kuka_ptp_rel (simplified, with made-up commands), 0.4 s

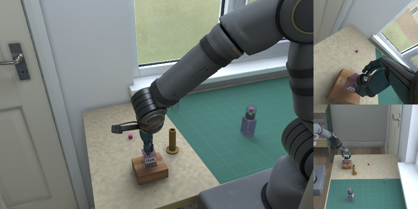R joints -66 12 -11 122 -49 47 110, 349 253 102, 0 0 -100, 94 -34 0, 37, tips 13 14 104, 20 64 105, 5 64 105. Torso joints 461. Base. Camera -165 405 518, 83 -30 -47, -35 -94 -3

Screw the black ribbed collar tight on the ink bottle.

PTP_REL {A1 5.85, A2 -6.38, A3 -2.15, A4 7.85, A5 -6.26, A6 -22.54, A7 -24.36}
GRIP(37.2)
